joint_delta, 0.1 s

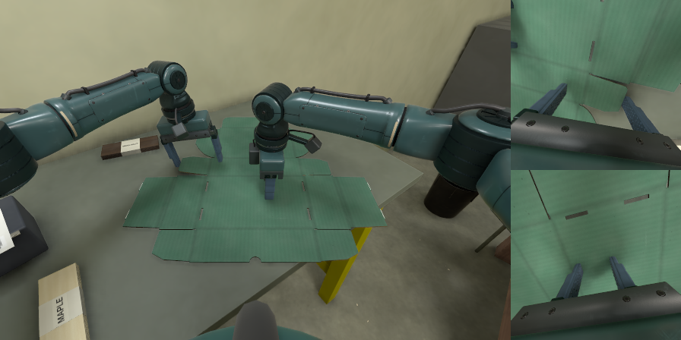R joints 86 13 -92 73 87 -86 -30, 519 -31 15, 0 0 -100, -100 0 0, 50. L joints 84 23 -84 59 90 -86 35, 595 147 34, 0 -14 -99, -1 99 -14, 101. Torso joints 353. Base. Head 0 42. Camera 110 1 428, 75 0 -67, 0 -100 0

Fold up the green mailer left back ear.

R486499491495491516497500 L503506526493537503486498 B500500500
